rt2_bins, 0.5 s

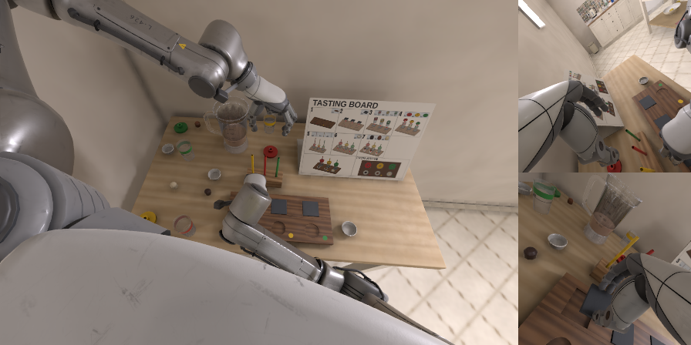R 388 155 81, 0 0 -100, 96 28 0, 38, tips 14 24 134, 25 77 135, 7 81 135, -11 46 60. L 504 141 304, 0 0 -100, -32 95 0, 67, tips 12 -9 134, 26 -93 135, 7 -93 135, -11 -43 72. Base. Head 21 58. Camera 118 28 725, 49 18 -85, 35 -94 0

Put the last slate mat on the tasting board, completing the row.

0 123 138 113 128 128 129 198 128 128 128 128 128 128 128 128 128 128 128 128 128 128 128 128 128 128 88 128 128 128 128 128 128 128 128 128 128 128 128 128 128 128 128 128
